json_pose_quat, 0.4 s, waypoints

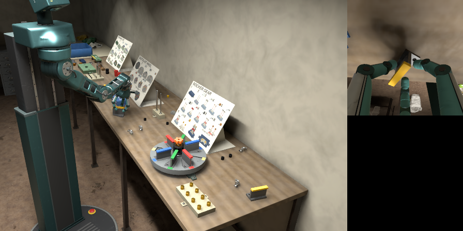R -163 535 52, -15 -12 -98, 61 -80 0, 40, tips 0 -28 153, 24 14 152, -25 14 153. Base. Camera 1292 -651 878, -58 69 -42, 76 65 3
{"arm": {"position": [-0.163, 0.535, 0.052], "rotation": [0.034, 0.943, 0.318, -0.093], "gripper": 0.040, "thumb": [0.000, -0.028, 0.153], "index": [0.024, 0.014, 0.152], "middle": [-0.025, 0.014, 0.153]}, "base": [0.000, 0.000, 0.000]}

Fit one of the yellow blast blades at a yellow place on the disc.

{"arm": {"position": [-0.162, 0.534, 0.041], "rotation": [0.029, 0.945, 0.314, -0.089], "gripper": 0.039, "thumb": [0.000, -0.027, 0.153], "index": [0.023, 0.014, 0.153], "middle": [-0.023, 0.013, 0.153]}}
